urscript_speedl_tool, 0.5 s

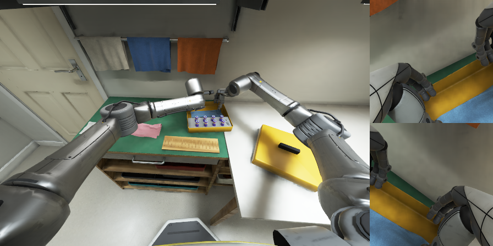R 213 494 652, -11 99 3, -6 -4 100, 46, tips 13 19 134, 25 82 135, 6 82 135, -11 82 131. L 68 494 642, 9 99 5, 9 5 -99, 45, tips 14 -20 134, 25 -82 135, 6 -82 136, -12 -82 131. Base. Head -4 45. Camera 564, 0 72 70, 100 0 0

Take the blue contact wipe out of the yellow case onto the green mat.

speedl(in_tool([-0.007, -0.001, 0.069, 0.00, 0.00, 0.00]), a=5) # right
rq_move(141) # right
set_thumb([0.000, 0.000, 0.000]) # right
set_index([0.000, 0.000, 0.000]) # right
set_middle([0.000, 0.000, 0.000]) # right
set_ring([0.000, 0.000, 0.000]) # right
speedl(in_tool([-0.006, 0.003, 0.069, -0.01, 0.01, 0.00]), a=5) # left
rq_move(145) # left
set_thumb([0.000, 0.000, 0.000]) # left
set_index([0.000, 0.000, 0.000]) # left
set_middle([0.000, 0.000, 0.000]) # left
set_ring([0.000, 0.000, 0.000]) # left
set_base([0.000, 0.000, 0.000])
set_head([0.00, 0.00])
